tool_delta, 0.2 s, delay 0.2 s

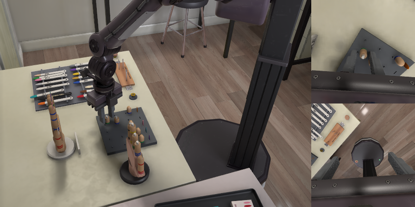R -33 483 1324, 0 100 0, 37 0 93, 110. L -142 804 849, 0 100 0, 70 0 72, 28. Base. Camera 1626, 2 66 75, 100 -3 0

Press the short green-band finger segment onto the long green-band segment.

R500500500 L500500508500500500472 B500500500
